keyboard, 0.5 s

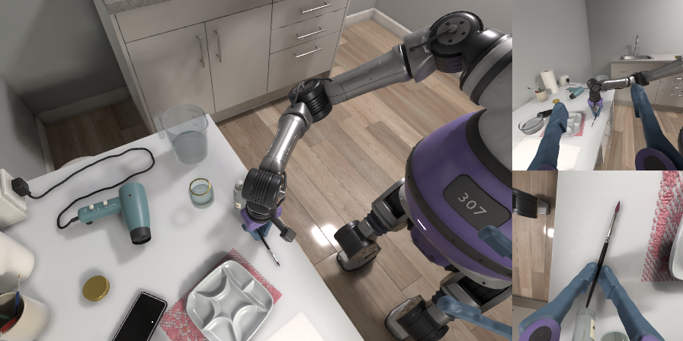R 24 730 328, 0 100 -1, -87 0 -50, 4. L 287 393 128, -74 7 67, 65 -19 73, 100. Camera 1484, 2 81 58, 100 -2 0

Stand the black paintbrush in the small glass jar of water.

R> r43 s18 q5 j3
